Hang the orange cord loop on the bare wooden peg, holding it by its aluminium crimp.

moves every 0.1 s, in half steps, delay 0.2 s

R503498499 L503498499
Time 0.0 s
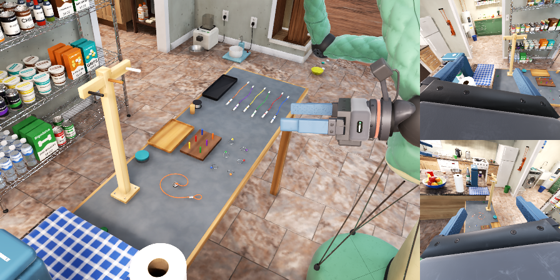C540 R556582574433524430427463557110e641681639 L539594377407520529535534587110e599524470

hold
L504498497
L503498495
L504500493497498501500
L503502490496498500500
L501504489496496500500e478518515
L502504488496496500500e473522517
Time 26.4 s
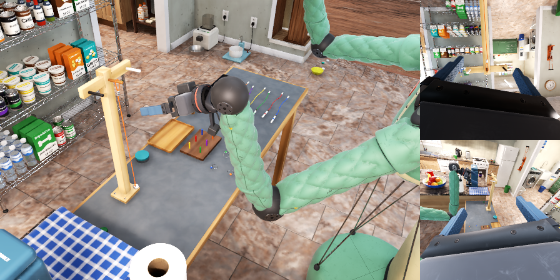C540 R556582574433524430427463557110e641680639 L472636442417541538450475417110e560728441

hold
hold
hold
hold
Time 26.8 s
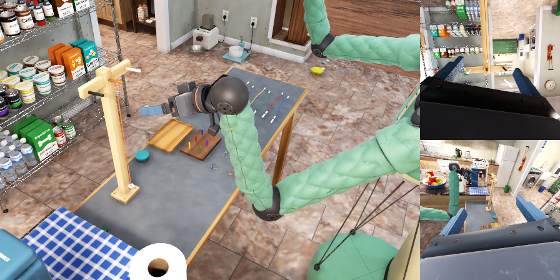C540 R556582573433524430427463557110e641680639 L472636442417541538450475417110e560728441

hold
hold
hold
hold
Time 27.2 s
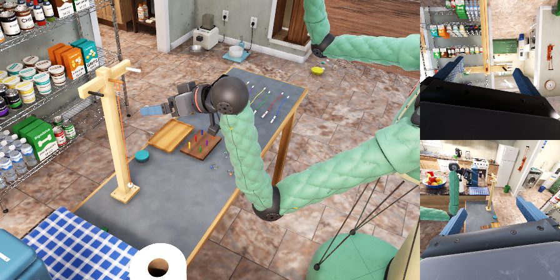C540 R556582574433524430427463557110e641680639 L472636442417541538450475417110e560728441

hold
hold
hold
hold
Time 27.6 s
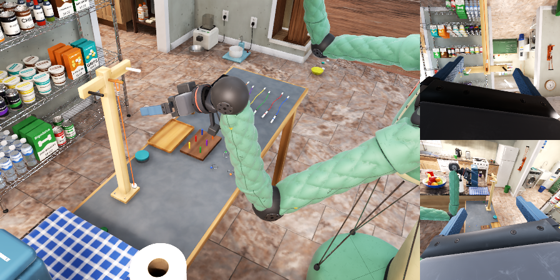C540 R556582574433524430427463557110e641680639 L472636442417541538450475417110e560728441

hold
hold
hold
hold
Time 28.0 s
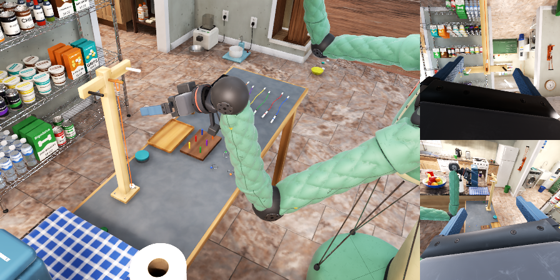C540 R556582574433524430427463557110e641680639 L472636442417541538450475417110e560728441

hold
hold
hold
hold
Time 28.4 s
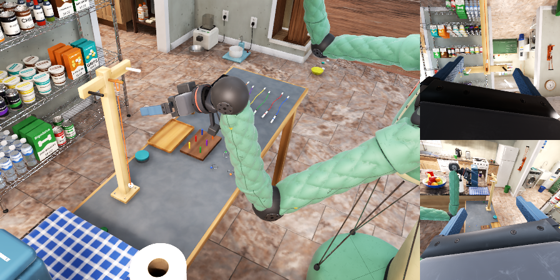C540 R556582574433524430427463557110e641680639 L472636442417541538450475417110e560728441

hold
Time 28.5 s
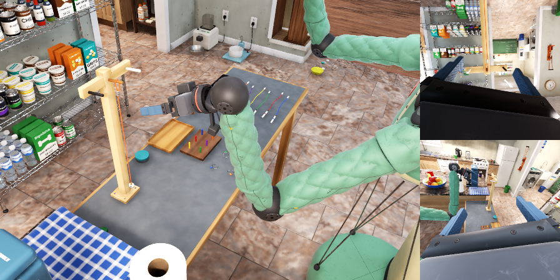C540 R556582574433524430427463557110e641680639 L472636442417541538450475417110e560728441

hold
hold
hold
hold
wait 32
done
